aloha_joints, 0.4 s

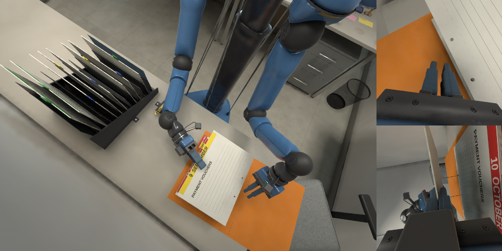R joints -34 23 77 73 -52 16, 521 279 103, 13 98 -12, 3 -12 -99, 6. L joints 47 12 119 25 -107 122, 458 486 80, 54 -2 -84, -34 -92 -20, 13. Torso joints 607. Base. Camera 681 260 760, -34 -19 -92, -69 71 11
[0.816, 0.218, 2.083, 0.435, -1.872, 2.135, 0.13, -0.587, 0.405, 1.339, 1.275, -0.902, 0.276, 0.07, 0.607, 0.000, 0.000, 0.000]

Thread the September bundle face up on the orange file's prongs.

[0.816, 0.218, 2.082, 0.435, -1.872, 2.135, 0.13, -0.587, 0.408, 1.252, 1.333, -0.892, 0.177, 0.00, 0.607, 0.000, 0.000, 0.000]
